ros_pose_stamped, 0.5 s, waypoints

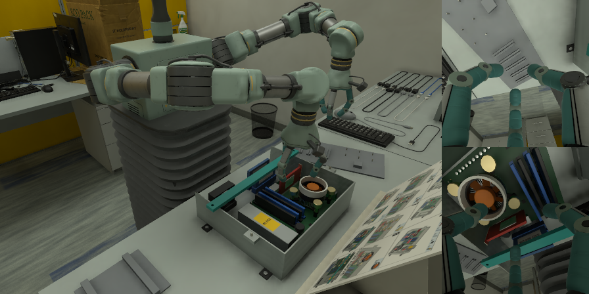R 503 63 126, -3 -1 -100, -87 -49 3, 84, tips 0 -50 146, 43 25 146, -44 25 146. L 448 357 185, 0 -1 -100, 27 -96 1, 39, tips 0 28 147, 24 -14 147, -24 -14 146. Base. Camera 833 -525 587, -62 59 -51, 70 72 -2
right_pose: {position: {x: 0.5032, y: 0.0631, z: 0.1263}, orientation: {x: 0.863, y: -0.504, z: -0.011, w: 0.010}}
right_gripper: {position: 0.0837}
right_thumb: {thumb_x: 0.0000, thumb_y: -0.0499, thumb_z: 0.1463}
right_index: {index_x: 0.0426, index_y: 0.0249, index_z: 0.1461}
right_middle: {middle_x: -0.0435, middle_y: 0.0251, middle_z: 0.1462}
left_pose: {position: {x: 0.4483, y: 0.3569, z: 0.1848}, orientation: {x: 0.991, y: 0.134, z: 0.001, w: 0.004}}
left_gripper: {position: 0.0391}
left_thumb: {thumb_x: 0.0000, thumb_y: 0.0276, thumb_z: 0.1465}
left_index: {index_x: 0.0238, index_y: -0.0136, index_z: 0.1466}
left_middle: {middle_x: -0.0239, middle_y: -0.0137, middle_z: 0.1461}
base: {forward: 0.0000, left: 0.0000, turn_left: 0.000}

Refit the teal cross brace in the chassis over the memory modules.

right_pose: {position: {x: 0.4170, y: 0.0024, z: 0.1280}, orientation: {x: 0.708, y: -0.705, z: -0.036, w: 0.039}}
right_gripper: {position: 0.0844}
right_thumb: {thumb_x: 0.0000, thumb_y: -0.0501, thumb_z: 0.1463}
right_index: {index_x: 0.0430, index_y: 0.0252, index_z: 0.1462}
right_middle: {middle_x: -0.0444, middle_y: 0.0260, middle_z: 0.1462}
left_pose: {position: {x: 0.4484, y: 0.3569, z: 0.1848}, orientation: {x: 0.991, y: 0.134, z: 0.001, w: 0.003}}
left_gripper: {position: 0.0396}
left_thumb: {thumb_x: 0.0000, thumb_y: 0.0277, thumb_z: 0.1465}
left_index: {index_x: 0.0242, index_y: -0.0137, index_z: 0.1467}
left_middle: {middle_x: -0.0243, middle_y: -0.0138, middle_z: 0.1462}
base: {forward: 0.0000, left: -0.0002, turn_left: 0.000}
